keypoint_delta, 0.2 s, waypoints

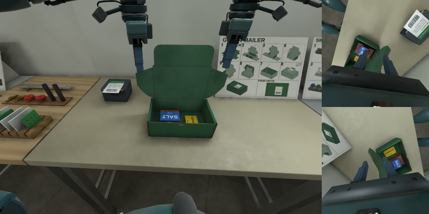R 219 146 430, -1 100 -1, -34 -2 -94, 44. L -71 149 405, -1 100 -1, -25 1 97, 44. Base. Head 9 38. Camera 382, 0 62 78, 100 0 0

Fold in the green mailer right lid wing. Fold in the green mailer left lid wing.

R496498507503500502498501504 L506494540498499501503500503 B500500500
